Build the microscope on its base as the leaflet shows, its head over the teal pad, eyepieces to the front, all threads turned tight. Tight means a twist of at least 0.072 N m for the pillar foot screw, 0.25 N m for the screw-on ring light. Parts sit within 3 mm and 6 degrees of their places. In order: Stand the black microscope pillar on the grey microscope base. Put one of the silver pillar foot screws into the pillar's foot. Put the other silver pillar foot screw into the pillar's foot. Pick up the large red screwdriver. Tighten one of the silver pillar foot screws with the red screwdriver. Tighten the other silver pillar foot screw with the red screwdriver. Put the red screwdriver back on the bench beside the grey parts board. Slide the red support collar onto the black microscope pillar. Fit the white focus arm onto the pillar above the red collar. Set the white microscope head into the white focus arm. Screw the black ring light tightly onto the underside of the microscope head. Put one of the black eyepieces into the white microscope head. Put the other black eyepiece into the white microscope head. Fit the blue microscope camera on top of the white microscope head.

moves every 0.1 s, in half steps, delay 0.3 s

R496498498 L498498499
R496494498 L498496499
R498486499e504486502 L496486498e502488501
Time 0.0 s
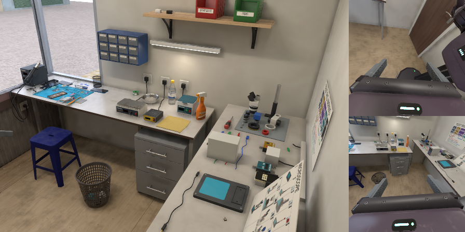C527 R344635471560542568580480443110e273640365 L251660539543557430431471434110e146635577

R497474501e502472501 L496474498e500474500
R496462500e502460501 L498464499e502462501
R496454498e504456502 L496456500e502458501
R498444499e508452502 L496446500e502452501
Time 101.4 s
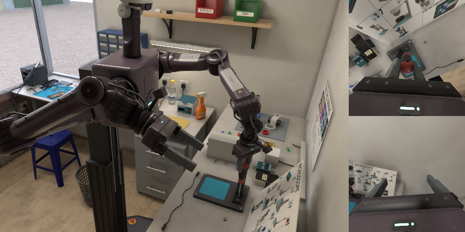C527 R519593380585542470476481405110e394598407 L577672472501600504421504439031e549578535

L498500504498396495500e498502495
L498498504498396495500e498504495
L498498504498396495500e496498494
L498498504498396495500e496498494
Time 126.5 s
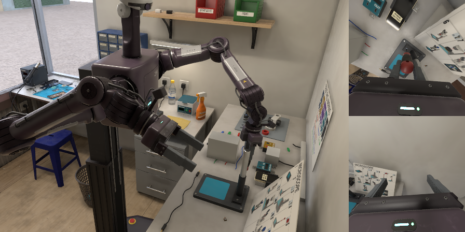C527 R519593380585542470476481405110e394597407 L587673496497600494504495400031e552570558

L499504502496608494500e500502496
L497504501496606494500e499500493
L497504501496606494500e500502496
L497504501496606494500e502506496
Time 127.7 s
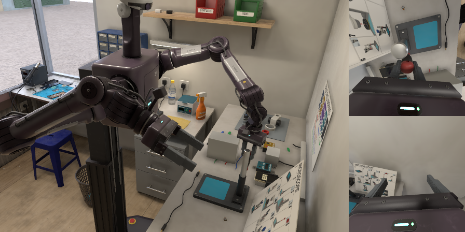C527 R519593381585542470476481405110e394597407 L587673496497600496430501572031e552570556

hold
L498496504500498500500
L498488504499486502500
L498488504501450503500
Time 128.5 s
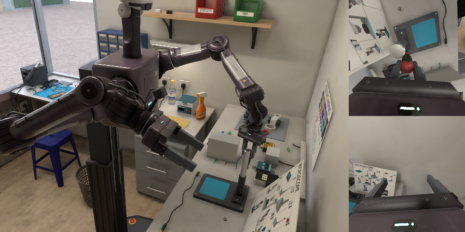C527 R519593380585542470476481405110e394597407 L587672496497600496424500565031e552568556

L499500502502396505500
L498498504502396505500
L498498504502398505500
L498498504502398505500
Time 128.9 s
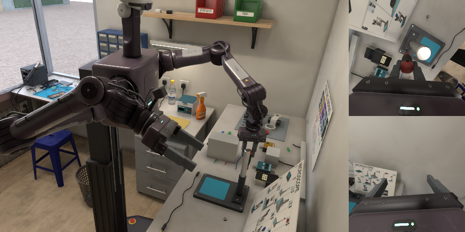C527 R519593381585542470476481405110e394598407 L587672496497600495400496491031e554575560

L496498503502396505500e502512501
L499498502502396505500
L499498502502396505500e500500496
L496500503504396506500
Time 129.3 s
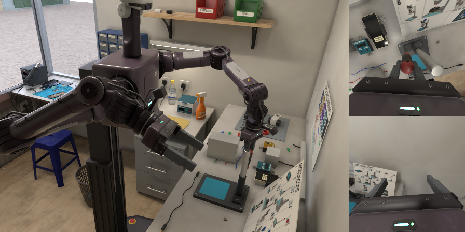C527 R519593381585542470476481405110e394598407 L587672496497600494437493423031e555581562

L497498501502398505500e500500496
L498498504502396505500
L498496504502396505500e500500496
L498500504502396505500e500498491
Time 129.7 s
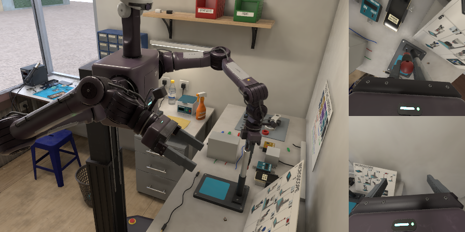C527 R519593380585542470476481405110e394598407 L587672496497600494512494401031e555582563

L499498502502396505500e500498491
L497498501502396505500e500498491
L496498503502398505500e500500491
L498498504502398505500e500500491
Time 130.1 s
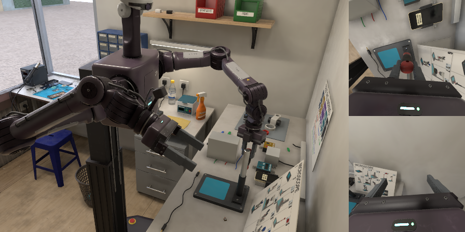C527 R519593381585542470476481405110e394597407 L587672496498600494580498440031e555582563

L498498504502396505500e500502491
L499498502502396505500e499496493
L499500502502402505500
L496506503501440503500
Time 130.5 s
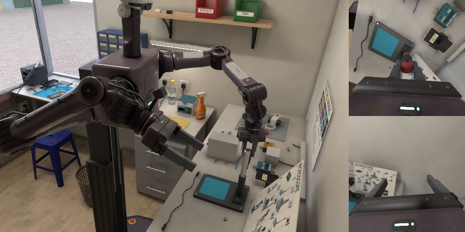C527 R519593380585542470476481405110e394598407 L587672496499600495599502514031e555581563

L496512503499486502500
L498508504498542499500
L496504503498586495500e497478487
L496504503498602495500
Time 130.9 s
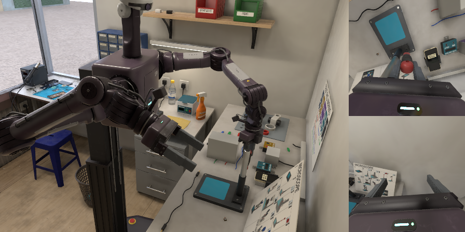C527 R519593380585542470476481405110e394598407 L587673496499600495576504565031e555583563

L499504502498606495500
L499504502498606495500
L498504504498606495500
L496504503496606494500
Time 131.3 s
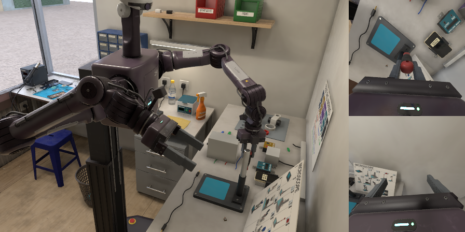C527 R519593381586542470476481405110e394597407 L587673496499600494600502508031e555579562

L496504503497604492500
L497504501497606492500
L499504502498606495500
L499504502498606495500e498496490
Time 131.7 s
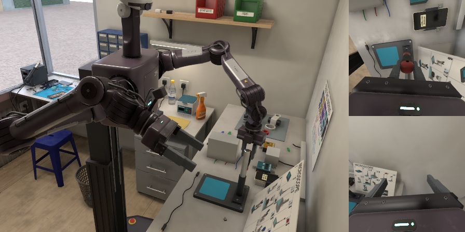C527 R519593381585542470476481405110e394597407 L587674496498600494575498434031e554574560

L498504504496606494500e501504498
L498504504496606494500e501504498
L498504504496606494500e502506496
L499504502496606494500e500502496
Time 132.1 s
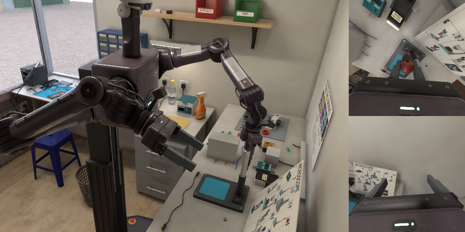C527 R519593380585542470476481405110e394597407 L587674496497600495504495400031e553571558

L499504502496606494500e500504496
L499504502496606494500e502508496
L499504502496606494500e502506496
L499504502496604494500e501504498
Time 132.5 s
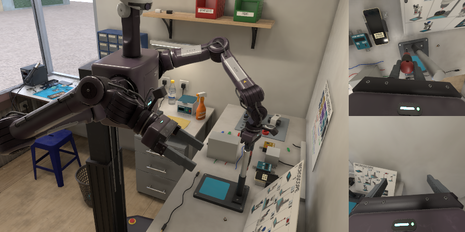C527 R519593381586542470476481405110e394597407 L587674496496600495430494429031e553570557

L497504501496606494500e501506498
L497504501496606494500e500502496
L499504502496606496500e500502496
L499504502496606496500
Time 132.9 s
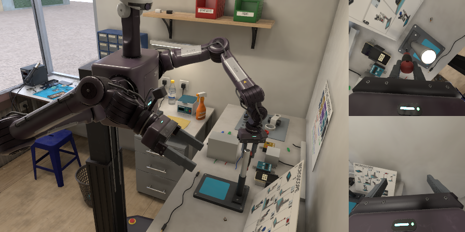C527 R519593380585542470476481405110e394597407 L587674496497600496400497500031e552571557

L497504501496598496500
L497504501497562496500
hold
hold
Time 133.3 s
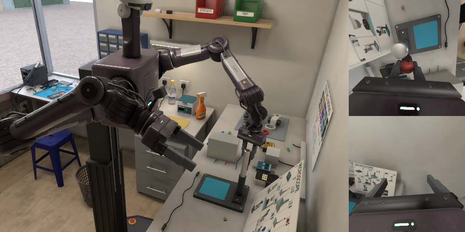C527 R519593381585542470476481405110e394598407 L587674496497600496431501572031e552569556

hold
L496496503500496500500
L496488503500486500500
L498488504501452503500
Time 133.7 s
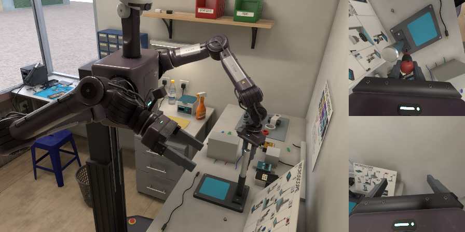C527 R519593380586542470476481405110e394598407 L587674496497600496445502583031e551567555

L498494504500414504500
L498498504502398505500
L498498504502396505500
L499498502502398505500
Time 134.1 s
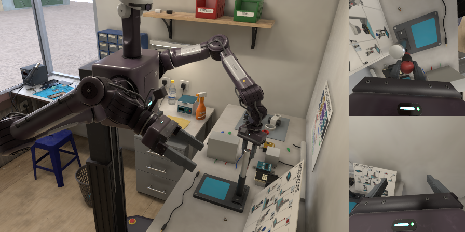C527 R519593380585542470476481405110e394598407 L587672496497600496424500565031e551568556

L499498502502398505500
L497498501502396505500
L496500503502396505500
L498500504502396505500
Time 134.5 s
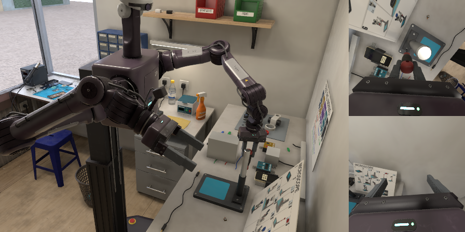C527 R519593381585542470476481405110e394598407 L587672496497600495400496492031e554574560

L498498504502398505500
L498498504502396505500e501506498
L499498502502396505500
L497498501502398505500e500498496
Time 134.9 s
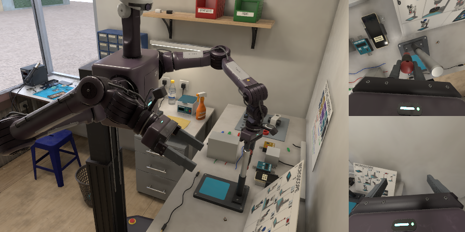C527 R519593380585542470476481405110e394598407 L587672496497600494445493417031e555582563

L496500503504398506500
L497496501502396505500e500500496
L498498504502396505500e499494497
L498498504502396505500e500500496
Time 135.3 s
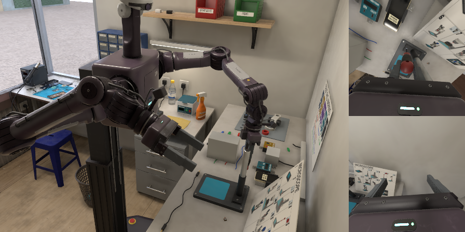C527 R519593380585542470476481405110e394598407 L587672496497600494512494401031e555582563

L499498502502396505500e500500496
L499498502502396505500e500500496
L498498504502396505500e500498491
L496500503504396506500e500502491
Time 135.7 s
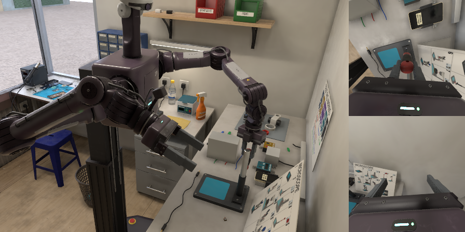C527 R519593380585542470476481405110e394598407 L587672496498600494580498439031e555582563

L499498502502396505500e500500491
L499498502502396505500e499494493
L498498504502404505500e500500491
L496506503501442503500
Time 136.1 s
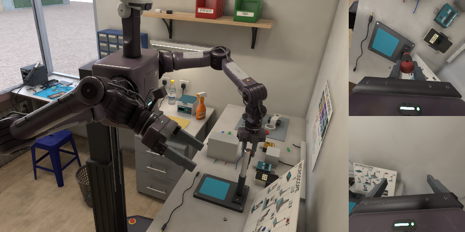C527 R519593380585542470476481405110e394598407 L587672496499600495599502515031e555581563

L496512503500488500500
L499508502498542499500
L498504504497584496500e497480487
L496504503498602495500
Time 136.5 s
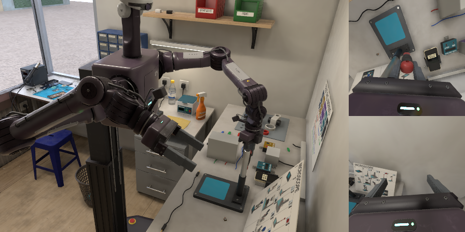C527 R519593380585542470476481405110e394598407 L587673496499600495576504565031e555582562

L496504503499606493500
L498504504498606495500
L498504504498606495500
L498504504496608494500
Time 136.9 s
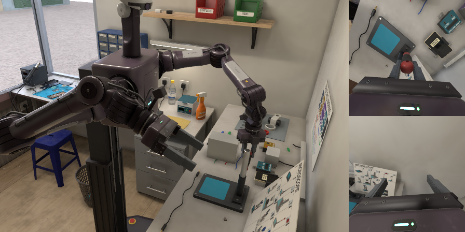C527 R519593381586542470476481405110e394597407 L587674496499600495600501499031e554577561

L496504503496608494500
L497504501497606492500
L497504501499606493500e496490485
L499504502498608495500e499500493
